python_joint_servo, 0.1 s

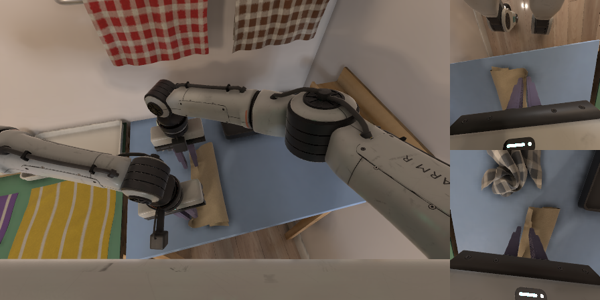R joints 74 -17 -99 47 81 -81 -126, 460 110 31, -2 -7 -100, 22 -97 6, 22. L joints 75 37 -110 128 56 -70 112, 301 94 29, 8 -12 -99, -22 97 -13, 10. Torso joints 377. Base. Head 0 56. Camera 141 0 574, 56 0 -83, 0 -100 0
right.servo_j([1.297, -0.296, -1.723, 0.827, 1.408, -1.412, -2.200])
right.gripper.move(0.022)
left.servo_j([1.302, 0.649, -1.913, 2.240, 0.976, -1.219, 1.947])
left.gripper.move(0.010)
torso.move(0.377)
base.move(0.000, 0.000, 0.000)
head.move(0.000, 0.976)

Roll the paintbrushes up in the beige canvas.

right.servo_j([1.301, -0.302, -1.719, 0.822, 1.410, -1.417, -2.200])
right.gripper.move(0.025)
left.servo_j([1.310, 0.663, -1.909, 2.252, 0.985, -1.223, 1.941])
left.gripper.move(0.024)
